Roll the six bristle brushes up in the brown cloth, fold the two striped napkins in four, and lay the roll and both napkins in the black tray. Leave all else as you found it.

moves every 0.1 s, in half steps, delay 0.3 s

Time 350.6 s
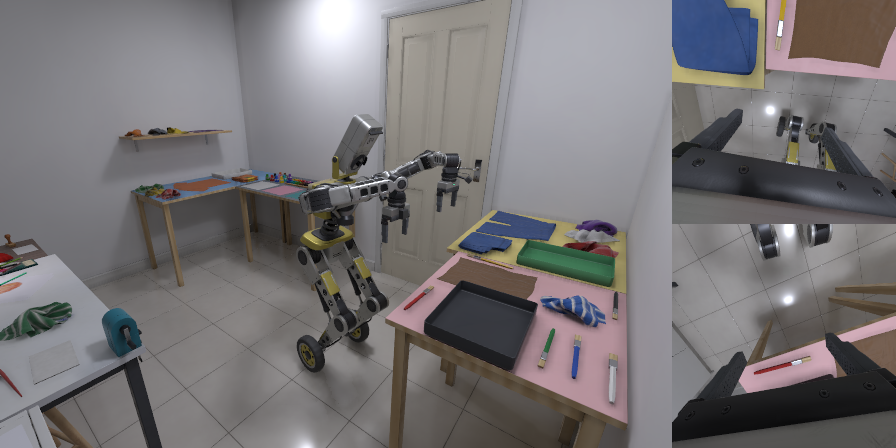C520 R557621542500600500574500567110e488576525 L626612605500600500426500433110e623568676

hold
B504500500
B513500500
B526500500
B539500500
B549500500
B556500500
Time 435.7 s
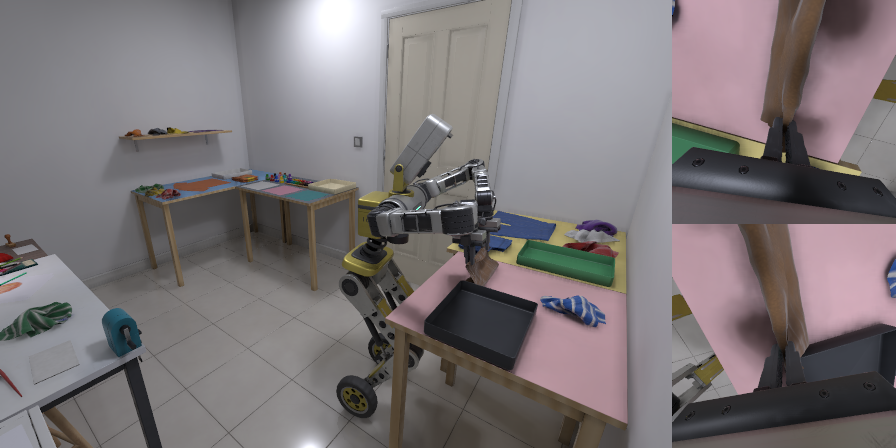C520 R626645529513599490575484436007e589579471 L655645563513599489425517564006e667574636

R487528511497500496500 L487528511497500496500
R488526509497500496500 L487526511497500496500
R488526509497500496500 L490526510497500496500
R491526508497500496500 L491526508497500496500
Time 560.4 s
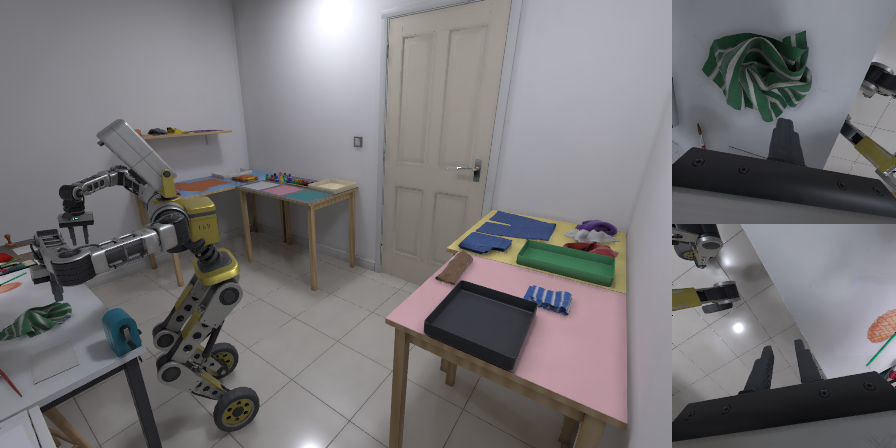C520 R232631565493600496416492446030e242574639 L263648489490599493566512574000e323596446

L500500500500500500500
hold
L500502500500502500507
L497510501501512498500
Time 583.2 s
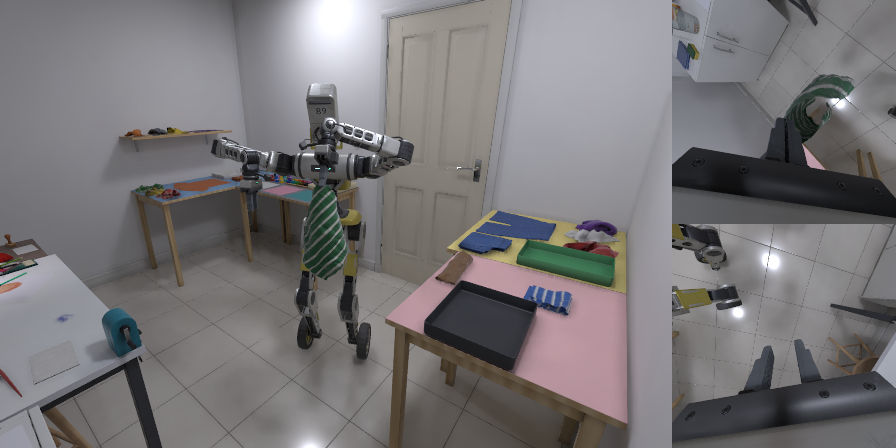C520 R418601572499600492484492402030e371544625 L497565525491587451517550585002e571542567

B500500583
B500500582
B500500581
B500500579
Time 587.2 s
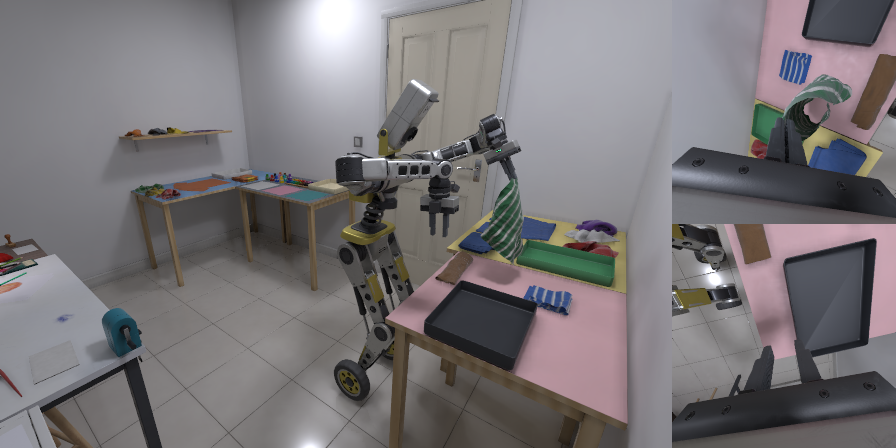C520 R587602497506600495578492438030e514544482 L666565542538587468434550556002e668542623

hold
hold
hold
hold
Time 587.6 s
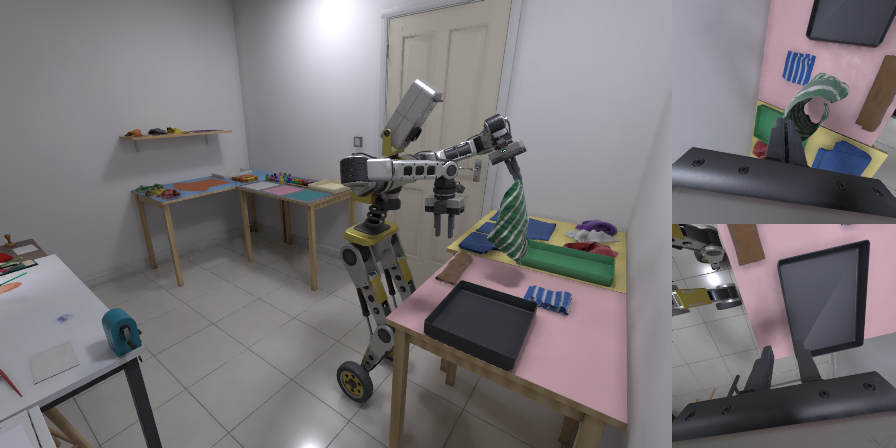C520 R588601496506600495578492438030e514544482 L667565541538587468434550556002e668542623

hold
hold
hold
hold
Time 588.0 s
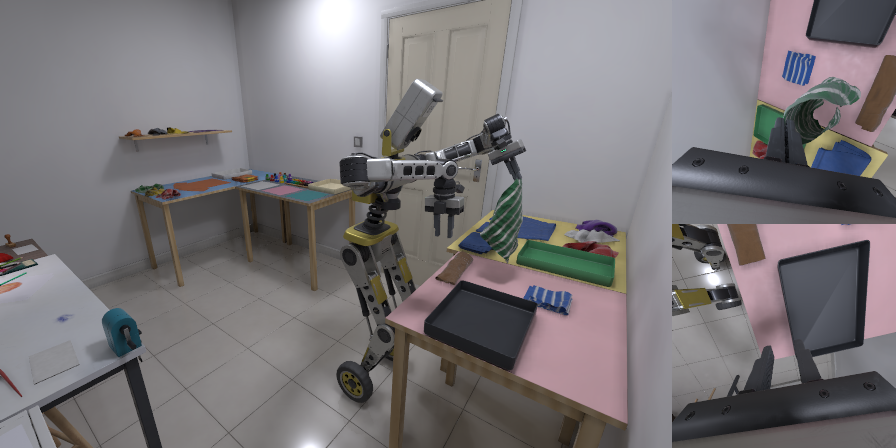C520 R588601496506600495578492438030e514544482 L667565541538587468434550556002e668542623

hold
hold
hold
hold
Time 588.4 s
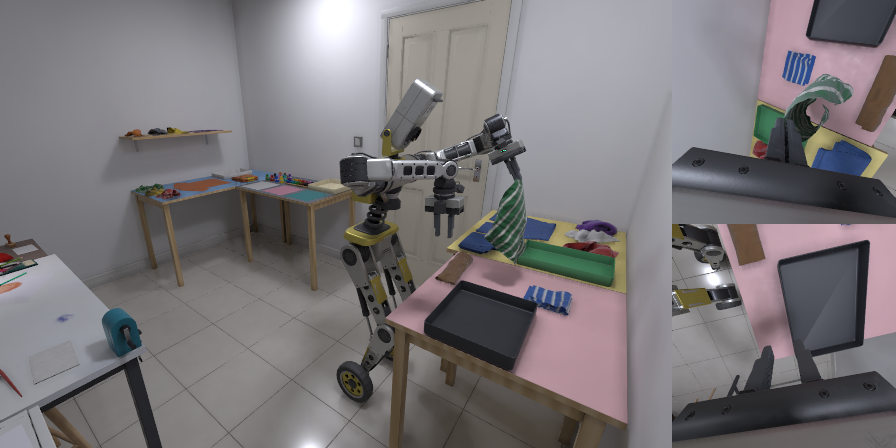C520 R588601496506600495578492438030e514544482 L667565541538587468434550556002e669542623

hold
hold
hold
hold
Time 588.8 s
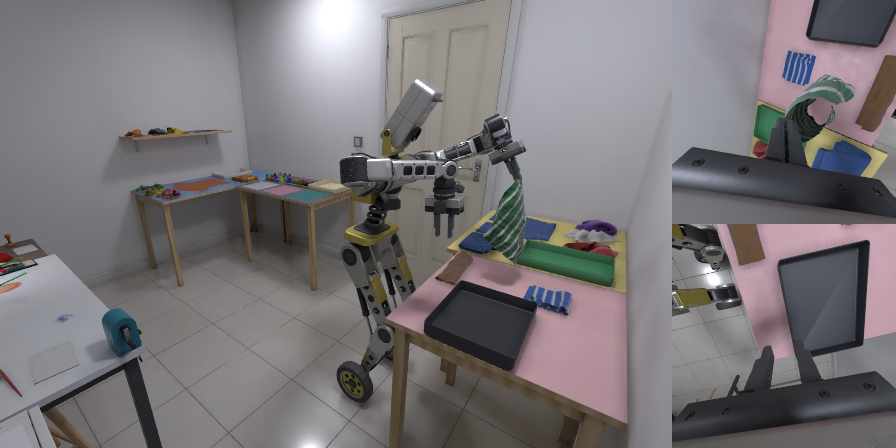C520 R588601496506600495578492438030e514544482 L667565541538587468434550556002e669542623

hold
hold
hold
hold
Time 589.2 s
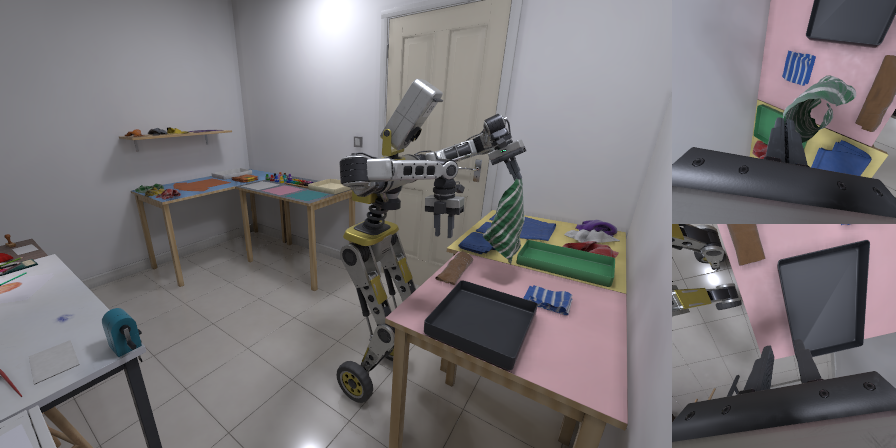C520 R588601496506600495578492438030e514544482 L667565541538587468434550556002e669542623

hold
hold
hold
hold
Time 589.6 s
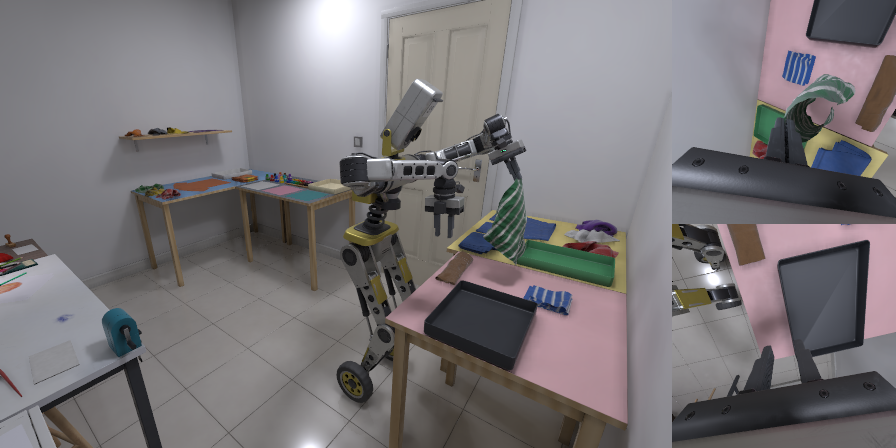C520 R588601496506600495578492438030e514544482 L667565541538587468434550556002e668542623

hold
hold
hold
hold
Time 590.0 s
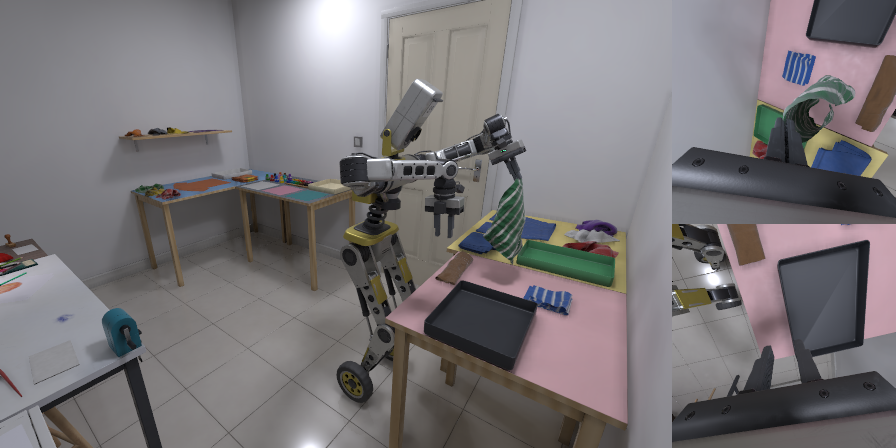C520 R588601496506600495578492438030e514544482 L667565541538587468434550556002e669542623

hold
hold
hold
hold
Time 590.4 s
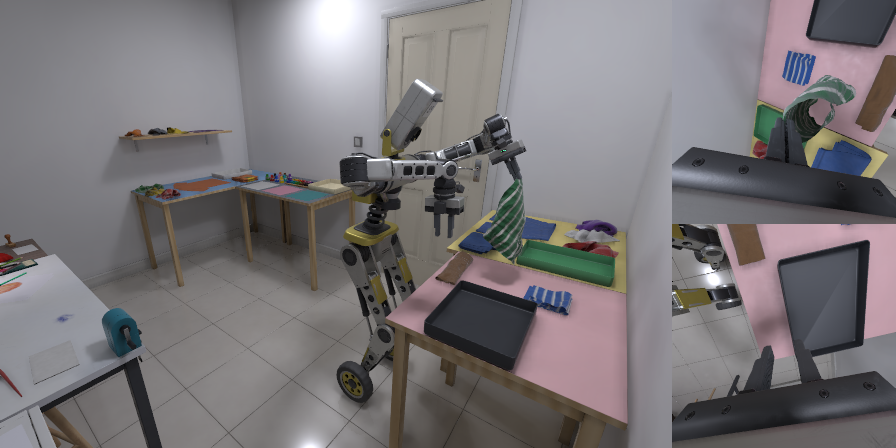C520 R588601496506600495578492438030e514544482 L667565541538587468434550556002e669542623

hold
hold
hold
hold
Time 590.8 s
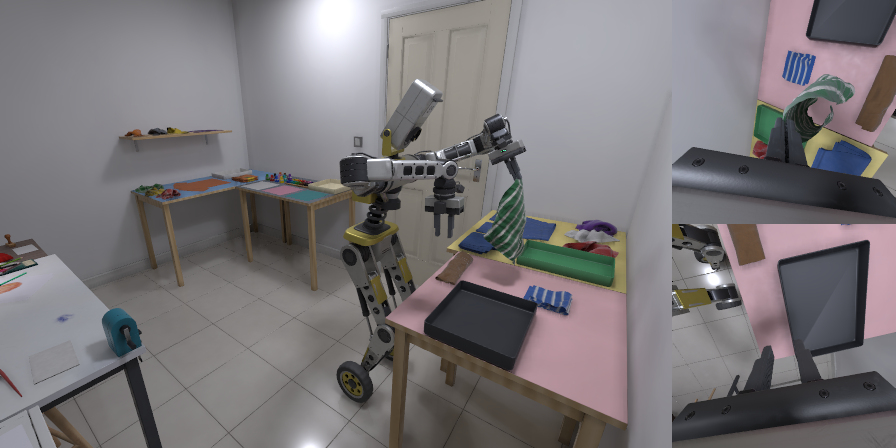C520 R588601496506600495578492438030e514544482 L667565541538587468434550556002e669542623

hold
hold
hold
hold
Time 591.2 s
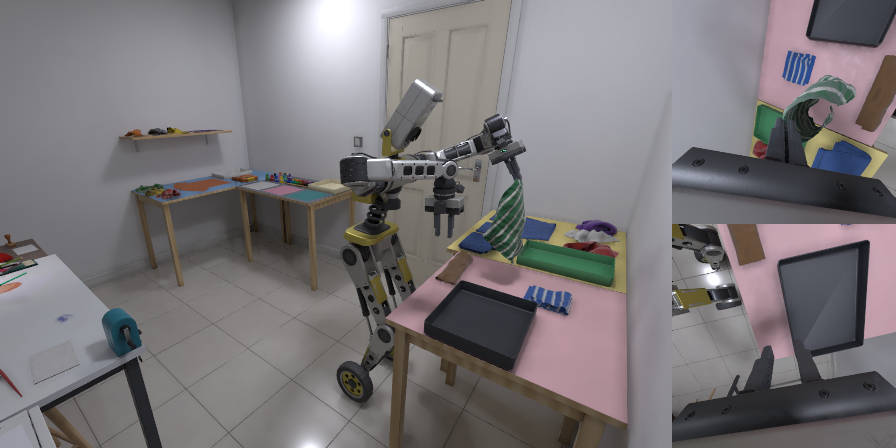C520 R588601496506600495578492438030e514544482 L667565541538587468434550556002e669542623

hold
hold
hold
hold
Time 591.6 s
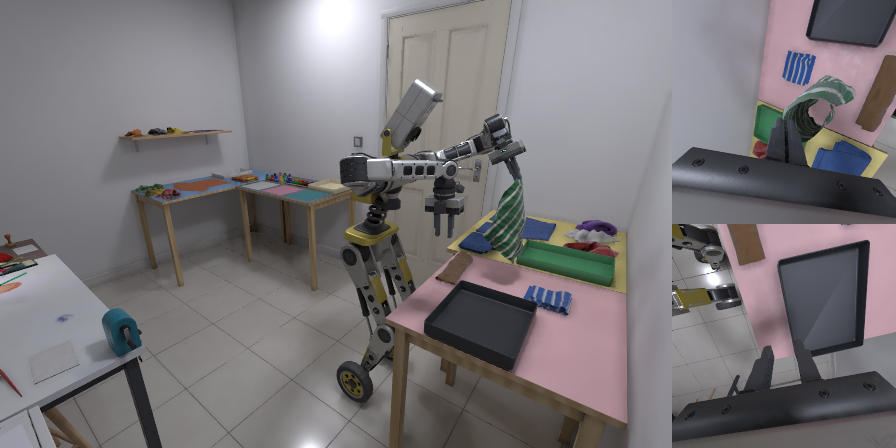C520 R588601496506600495578492438030e514544482 L667565541538587468434550556002e669542623

hold
hold
hold
hold
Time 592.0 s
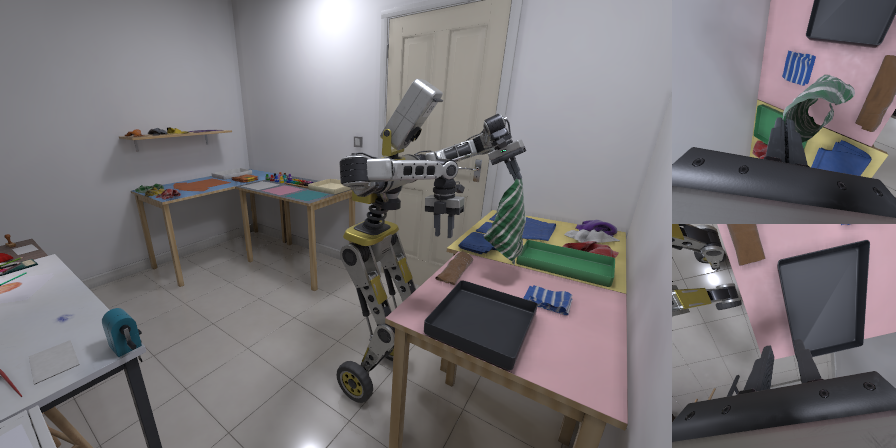C520 R588601496506600495578492438030e514544482 L667565541538587468434550556002e669542623

hold
hold
hold
hold
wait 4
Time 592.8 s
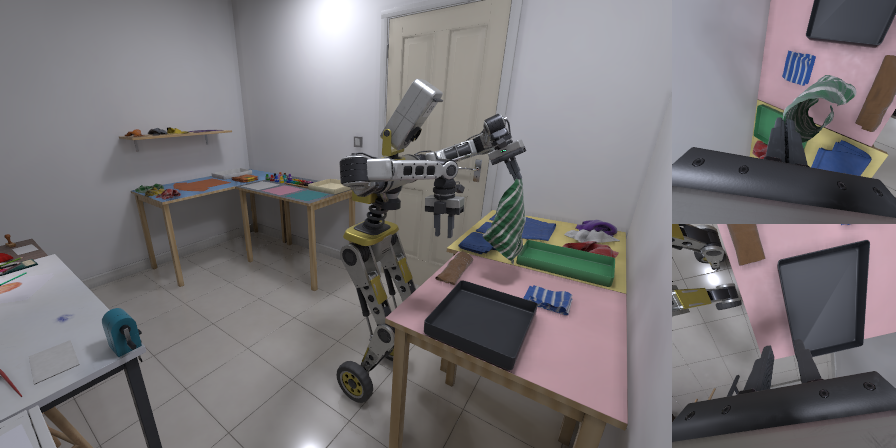C520 R588601496506600495578492438030e514544482 L667565541538587468434550556002e669542623

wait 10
R502500501 L500500500500498500500
R512504507504504493500 L503500499495488504500
R523506513508508486500 L504500500491476508500
R524508514511510485500 L506500501490472510500
R525508516511510485500 L507500499491472508500
R525508516509510484500 L507500499491472508500
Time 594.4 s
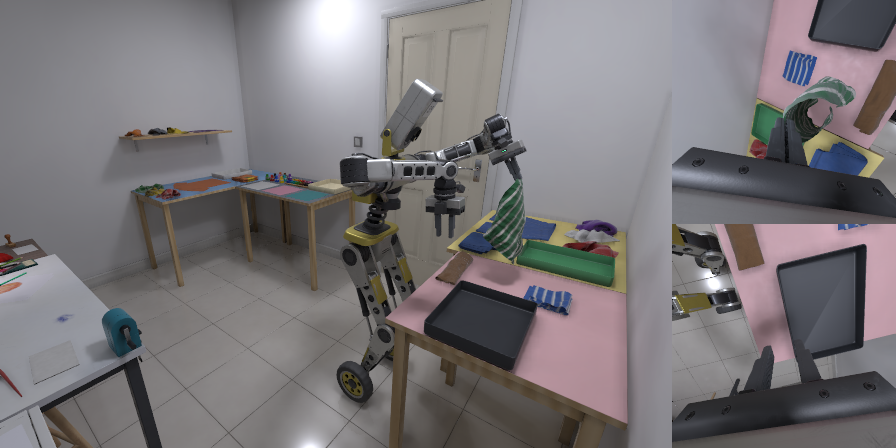C520 R591602497511599498576490435030e514545482 L668565541538587468428549548002e669542623

R526506515509508484500 L506500501490472510500
R526506515509508484500 L506500501490470510500
R526506515509510484500 L506500501490470510500
R526506515511510485500 L505500498491472508500
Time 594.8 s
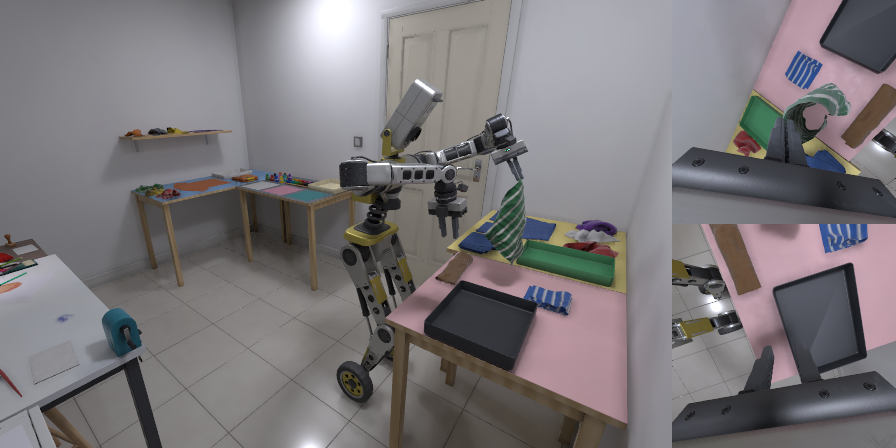C520 R596604501523597504569486429030e514547481 L669565541538587470416547528002e669542622

R526506515511510485500 L507500499491472508500
R526508515509510484500 L506500501490472510500
R526506515509508484500 L506498501490472510500
R526506515509508484500 L506500501491472511500e498494499
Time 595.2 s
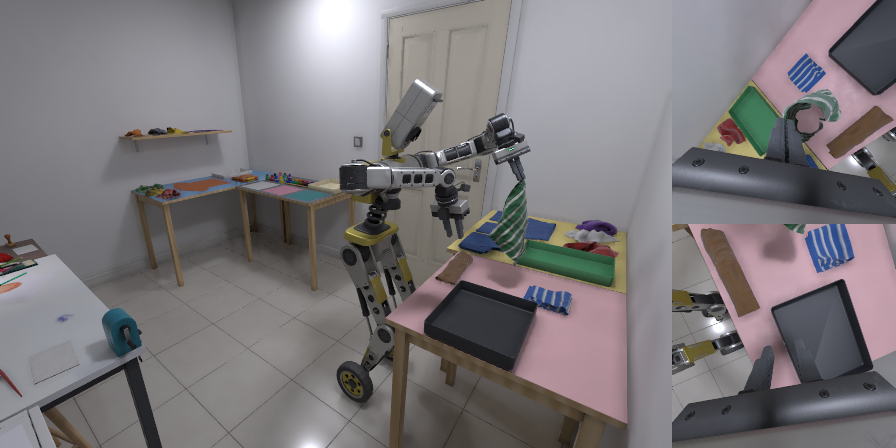C520 R602605504534594509562484423030e514549480 L671565541539588472409541504002e668543621

R524506514510510483500 L505500498490472510500
R524506514512510484500 L505500498491472508500
R526506515511508485500 L504500500491472508500
R526506515509508484500e507504499 L506500501490472510500
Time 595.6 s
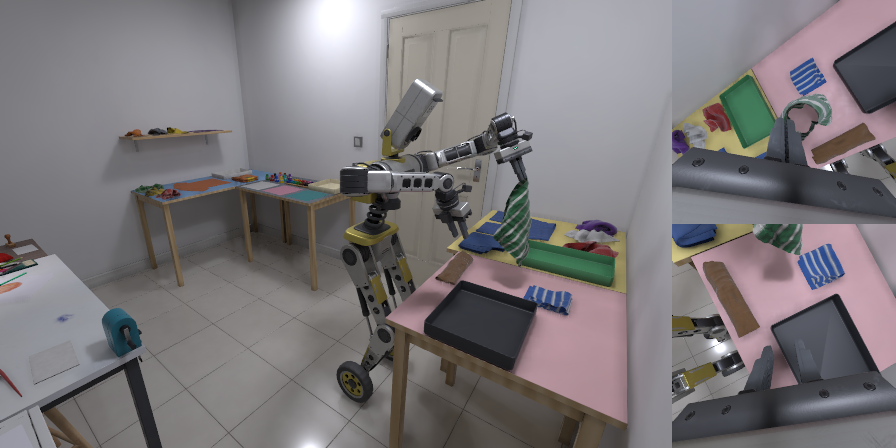C520 R608607507546588512554483418030e514551480 L672565541537589473408533481002e668542621

R526506515509510484500e505502498 L506500501490472510500
R524504514509510484500 L506500501490472510500
R524506514509508484500 L505500498491472508500
R524506514509508484500 L507500499491472508500
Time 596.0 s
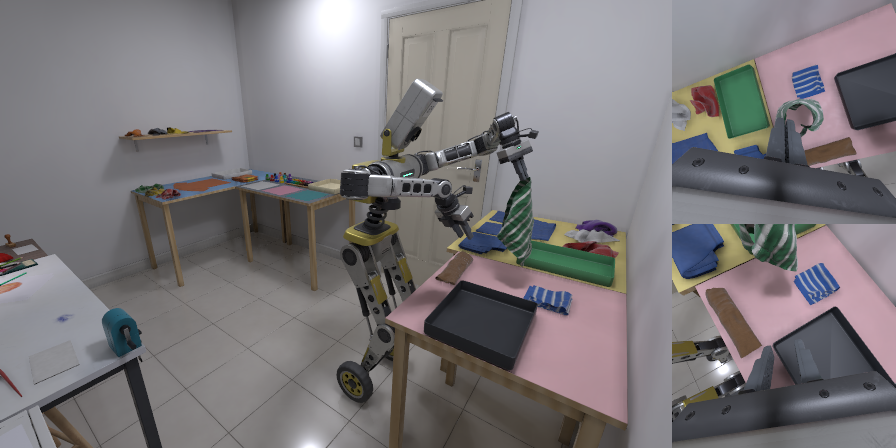C520 R614608510557581515546483413030e515553479 L673565541536590475412524460002e668543620

R525506512509510484500 L507500499490472510500
R527504513511510485500 L506500501490470510500
R526504515511510485500 L506500501490470510500
R524504514509510484500 L505500498491472508500
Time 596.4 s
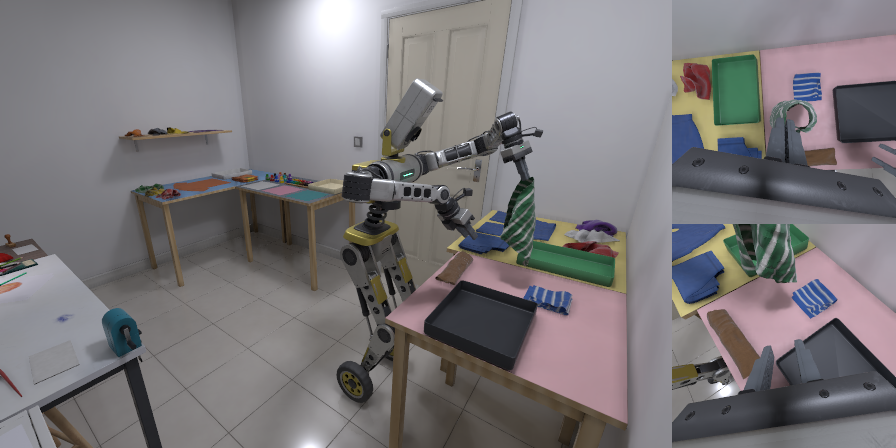C520 R619609513567572515538484409030e517555479 L675565541535590476421514440002e669543620

R524504514509508484500 L505500498491472508500
R525504512509508484500 L504500500490472510500
R524504511509510484500 L506500501490472510500e499496502
R524504511511510485500 L507500499491472508500
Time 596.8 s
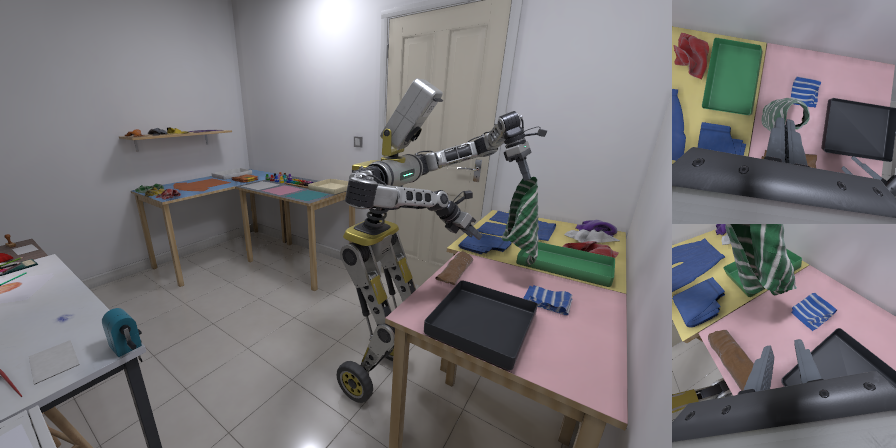C520 R625610516576563516530487405030e520560478 L676565541534591476436504423002e669544619

R525504512511510485500 L504498500491472508500
R525504512509510484500 L504500500490472510500
R524504511509510484500 L507500499490472510500
R523504513510510483500 L507500499490472510500
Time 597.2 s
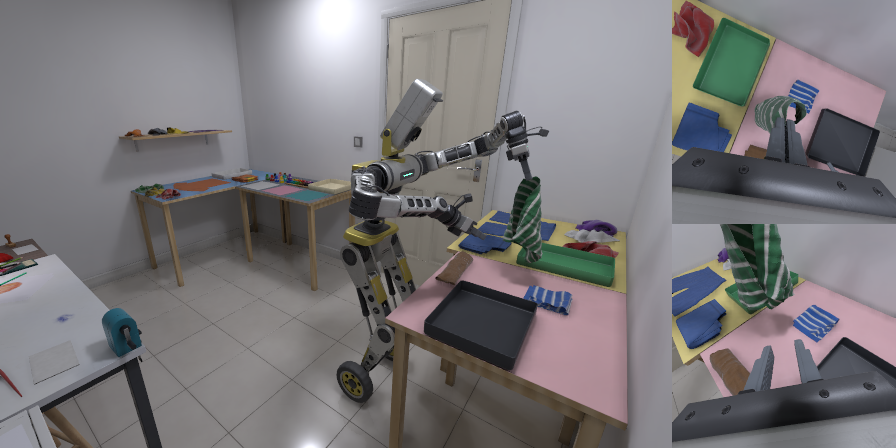C520 R631611519584553514521492403030e523569477 L677565541532592477454493411002e668544619

R524504511509510484500e513562510 L504500500490472510500
R524504511508508486500e508570514 L504500500491474508500
R523504513508506486500e502590524 L505500498493476508500
R512504507506506490500e495578525 L503500499494482506500
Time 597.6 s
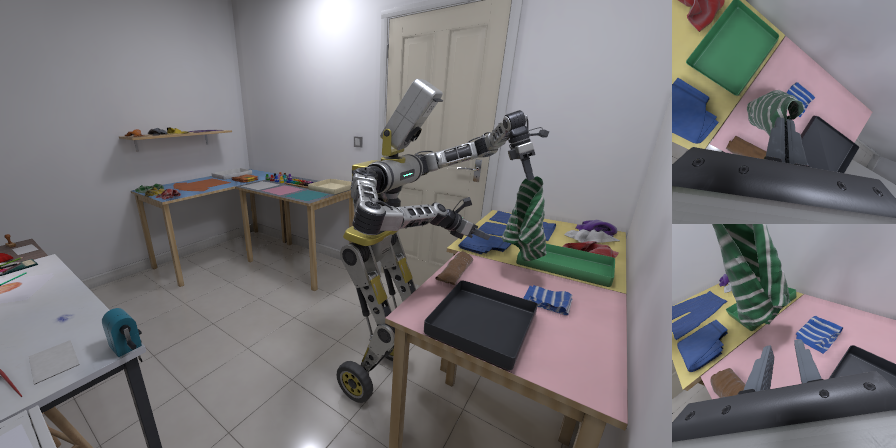C520 R636612522590541511513497401030e525581478 L678565541530592476475483405002e669545619

R504502500e495540513 L500500500
hold
hold
hold
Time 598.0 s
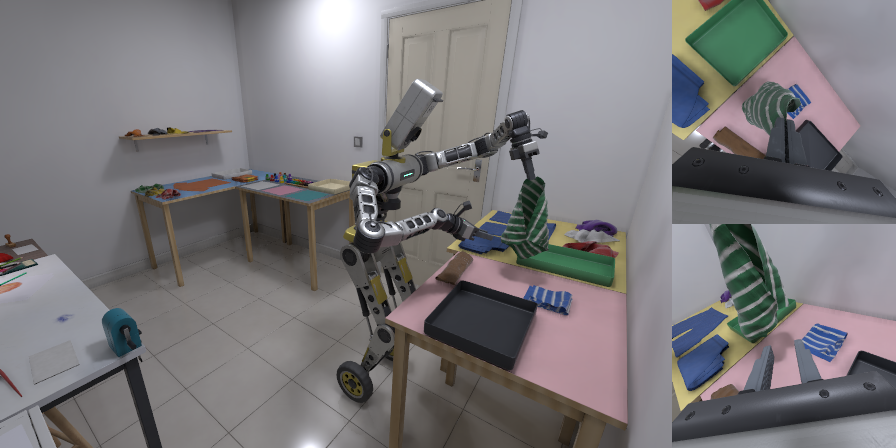C520 R639613523594534509509500400030e525596482 L679565541529593476489478403002e669545619

hold
hold
R497502501
hold
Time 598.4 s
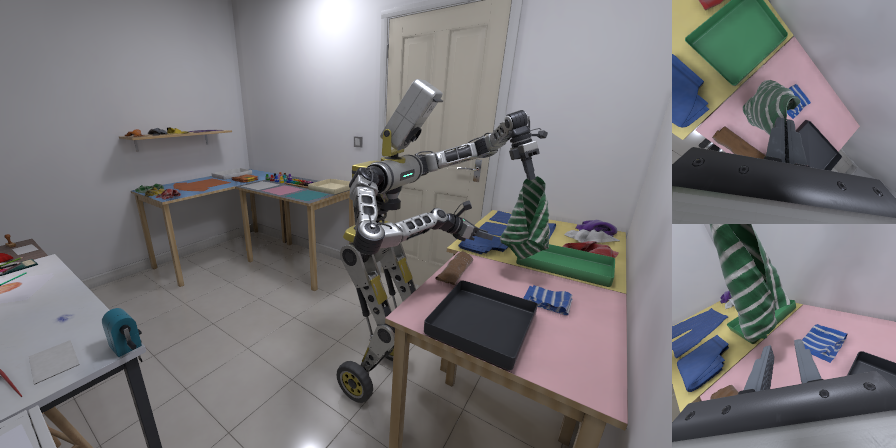C520 R639613523594534509509500400030e525596482 L679565541529593476488478403002e669545619

hold
hold
hold
hold
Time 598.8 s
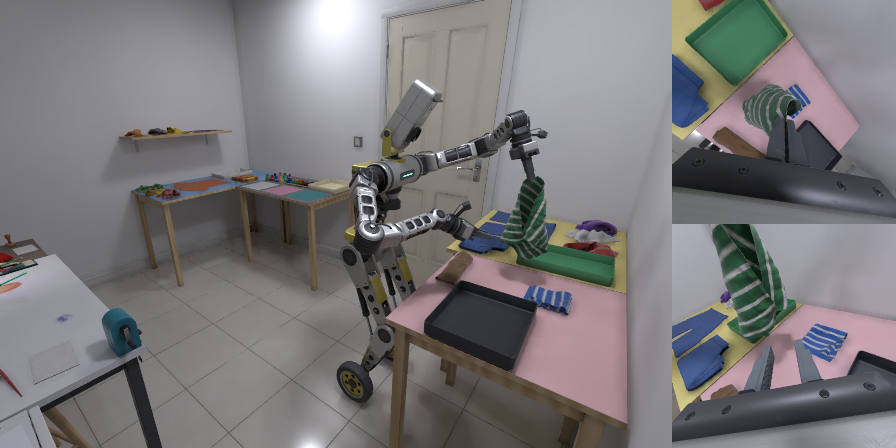C520 R639613523594534509509500400030e525596482 L679565541529593476488478403002e669545619

hold
hold
hold
hold
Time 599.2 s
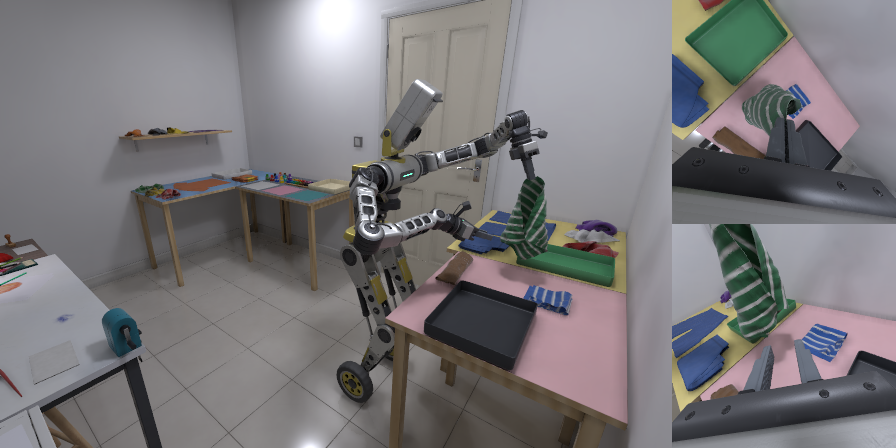C520 R639613523594534509509500400030e525596482 L679565541529593476488478403002e669545619

hold
hold
hold
hold
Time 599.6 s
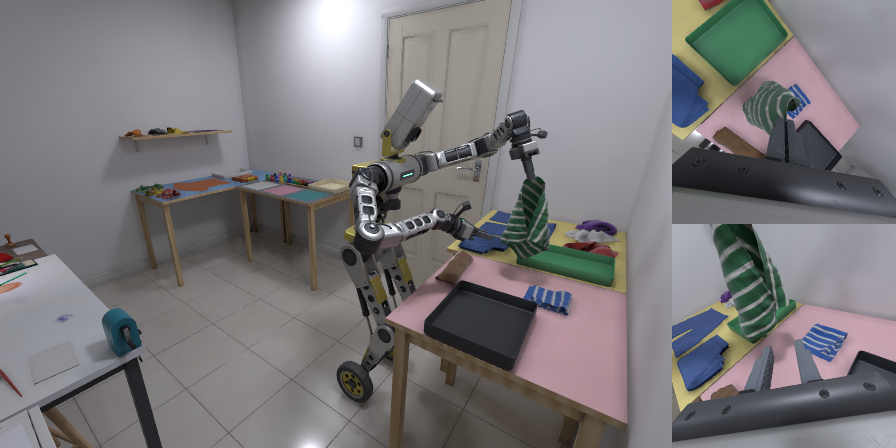C520 R639613523594534509509500400030e525596482 L679565541529593476488478403002e669545619

hold
hold
hold
hold
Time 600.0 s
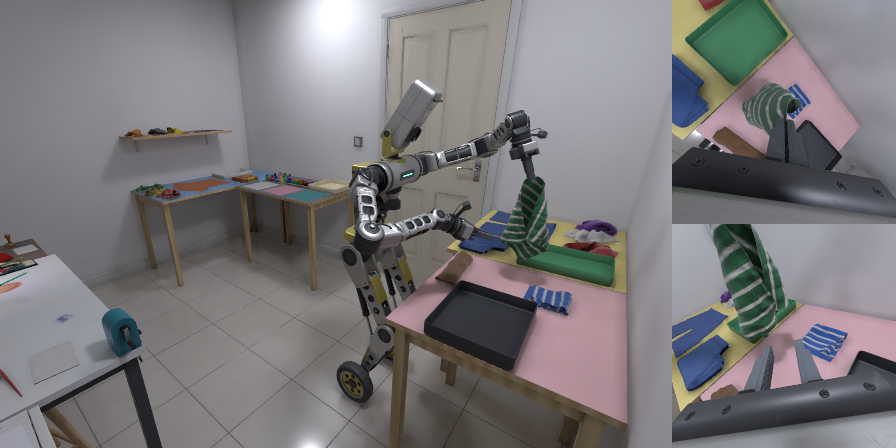C520 R639613523594534509509500400030e525596482 L679565541529593476488478403002e669545619

hold
hold
hold
hold
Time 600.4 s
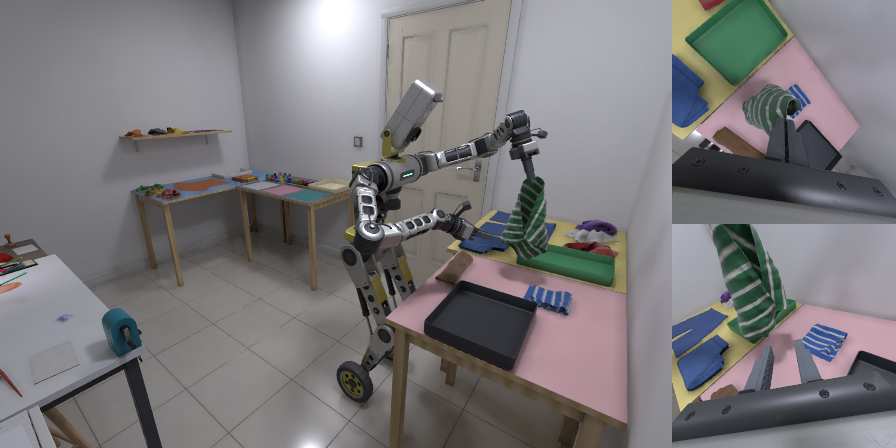C520 R639613523594534509509500400030e525596482 L679565541529593476488478403002e669545619

hold
hold
hold
hold
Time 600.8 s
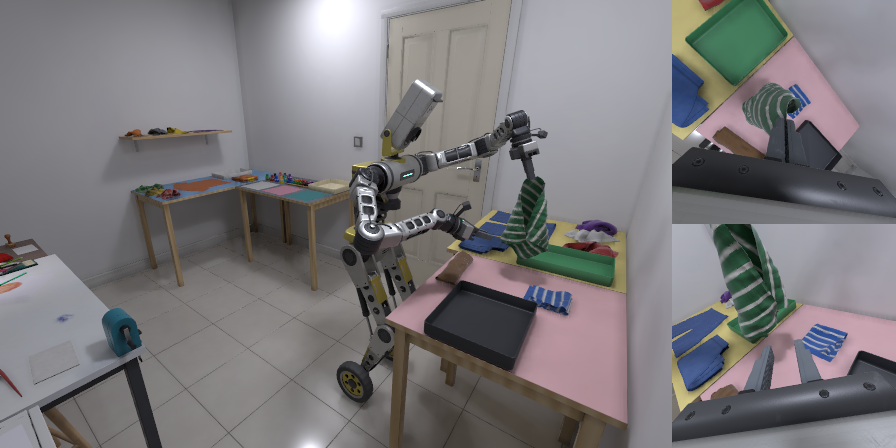C520 R639613523594534509509500400030e525596482 L679565541529593476488478403002e669545619

hold
hold
hold
hold
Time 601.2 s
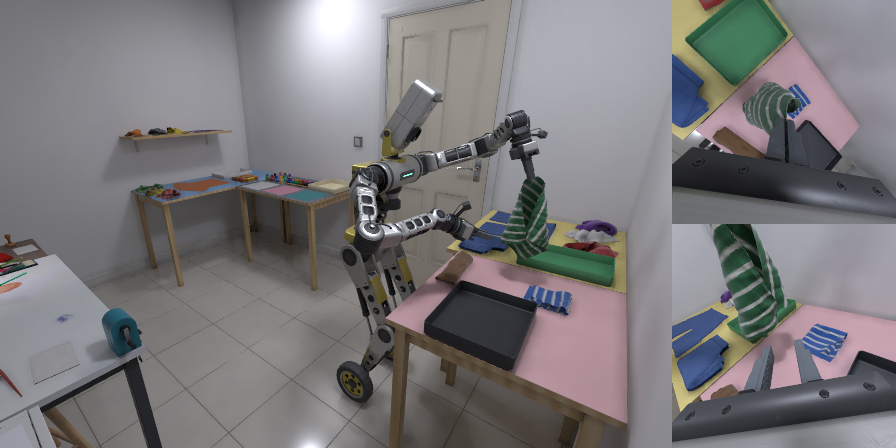C520 R639613523594534509509500400030e525596482 L679565541529593476488478403002e669545619

hold
hold
hold
hold
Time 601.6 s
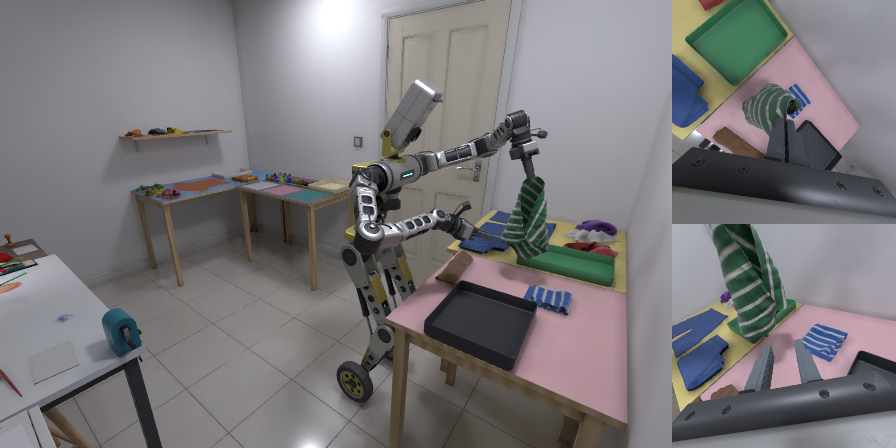C520 R639613523594534509509500400030e525596482 L679565541529593476488478403002e669545619

R506502494500492500500 L496500503495500509500
R509502489501486498500e493488496 L494502503492502518500
R511502485502484497500e491486495 L493504505491504520500
R511502485502482497500e498476492 L491502504491504520500
R510502487500482496500e502464488 L490500506491504520500
R510502487500484496500e508456486 L492500507491504520500
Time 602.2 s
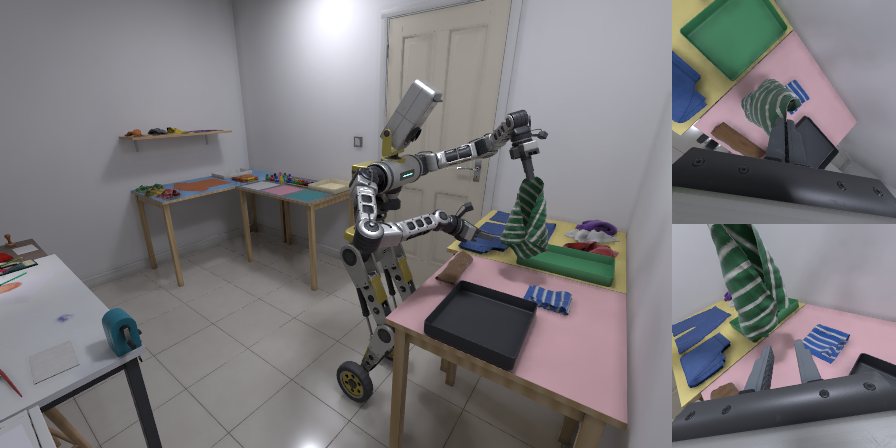C520 R640613522593534515516501401030e524593482 L678566541521594472489474404002e670547621

R510502487502482497500e515446486 L493502505490504522500
R511502485502484497500e522432485 L491502504490504522500
R511502485502484497500e532424488 L491500504489504519500
R508502486502484497500e536422493 L492500507489504519500
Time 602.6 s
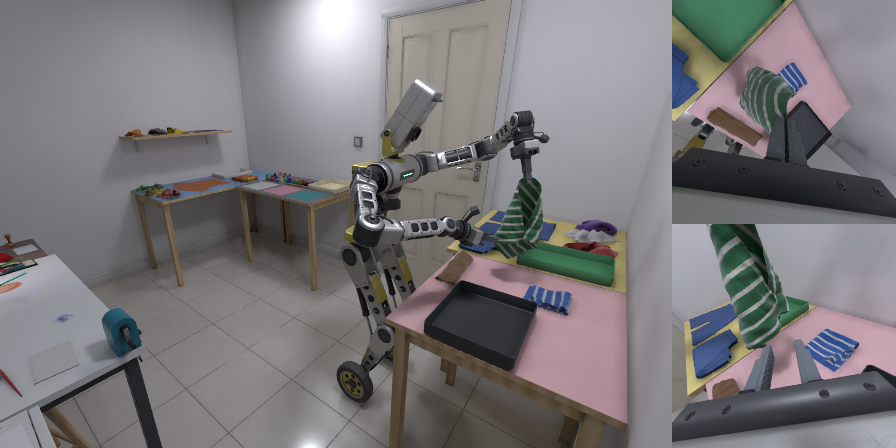C520 R642614519591530528529501404030e526584479 L676566543505593465491465407002e672551625

R510502483502484497500e540434498 L492500507491504520500
R510502483501484498500 L492500507491504520500
R509504484501484498500 L491500504491504520500
R508502486502484497500e537468507 L493500505491502520500
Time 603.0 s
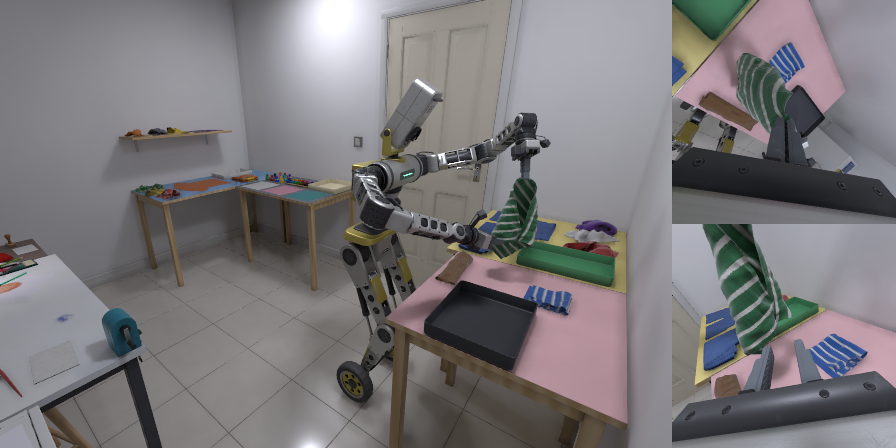C520 R645614515588527539541501409030e534568477 L674566544490590458494457410002e673555628

R508504486502482497500e539478508 L493498505491502520500
R508502486502482497500 L492500507491504520500
R508504486501484498500 L492498507491504520500
R508502486501484498500 L493498505491504520500
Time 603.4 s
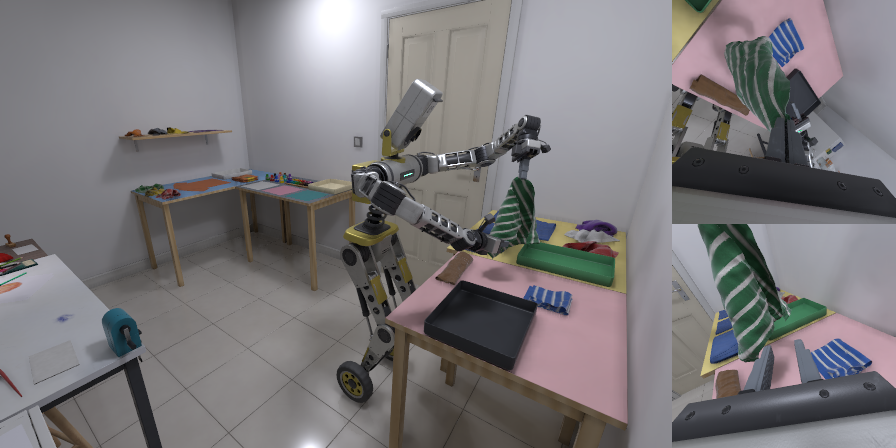C520 R647614512583524551552501415030e542561479 L672566545475584452499450413002e674559631

R509502484502484497500 L493498505488504521500
R506504485502484497500 L493500505489504519500
L495500504494502510500
R501500498
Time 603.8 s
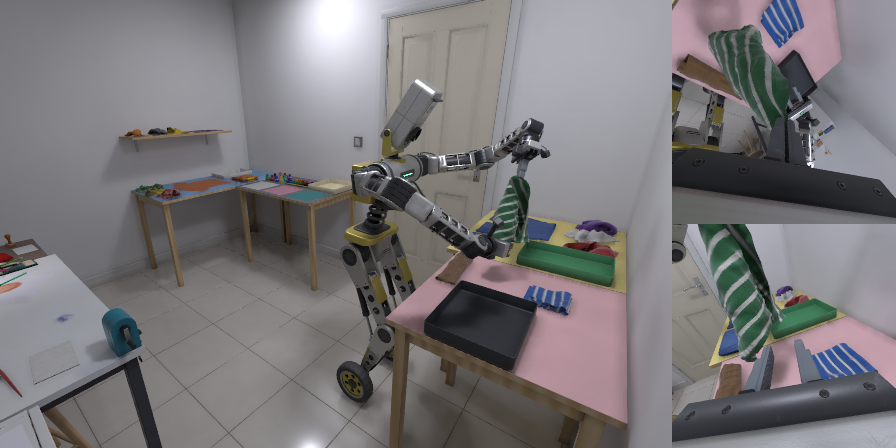C520 R648615508576522561563501422030e549561480 L671565546461576447504445417002e674563634

hold
hold
hold
hold
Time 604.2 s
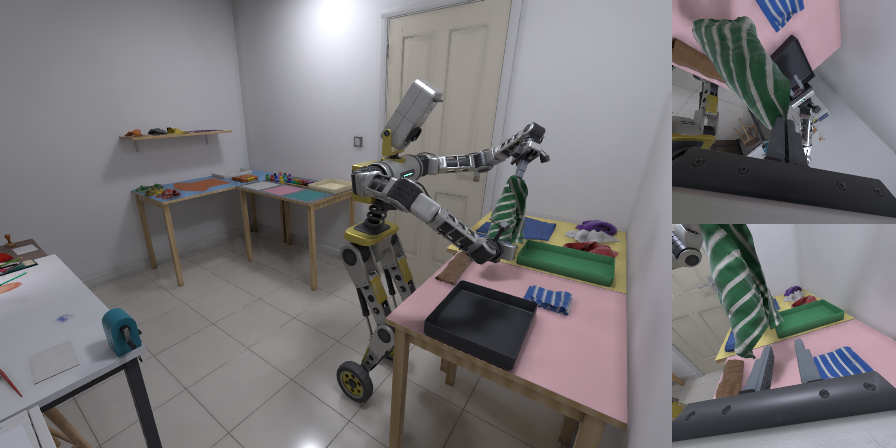C520 R649615507572521566567500426030e551562481 L670565547455571445507442419002e674565635

hold
hold
hold
hold
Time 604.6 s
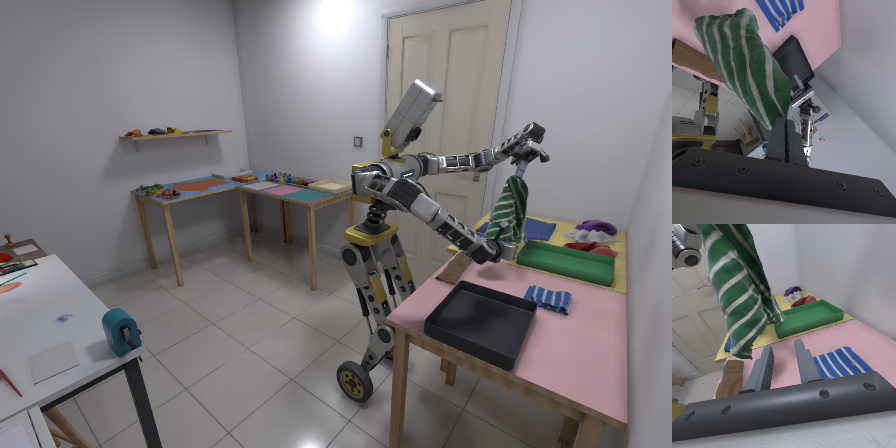C520 R649615507573521566567500426030e551562481 L670565547455571445507442419002e674565635

hold
hold
hold
hold
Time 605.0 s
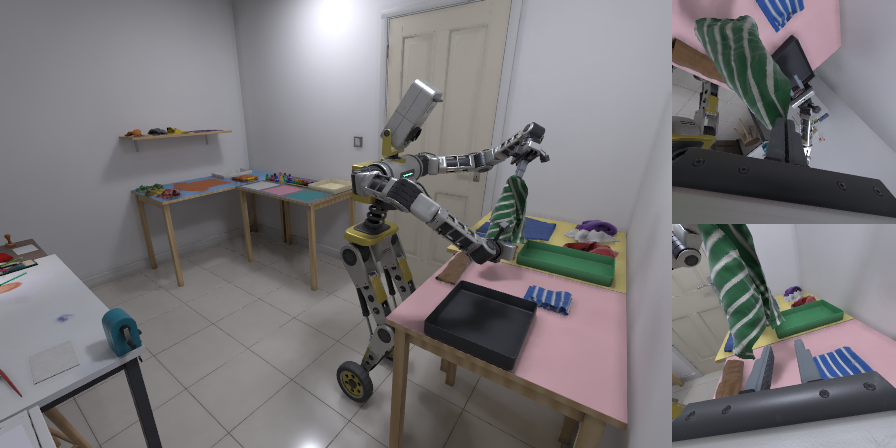C520 R649615507573521566567500426030e551562481 L670565547455571445507442419002e674565635

hold
hold
hold
hold
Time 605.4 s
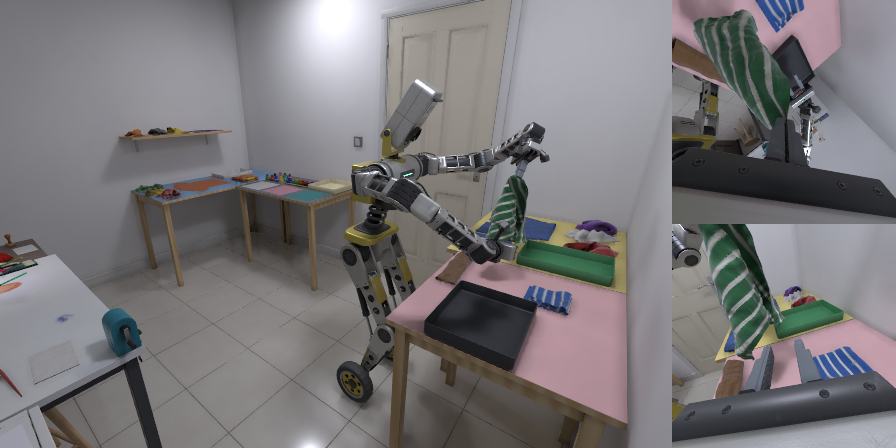C520 R649615507573521566567500426030e551562481 L670565547455571445507442419002e674565635

hold
hold
hold
hold
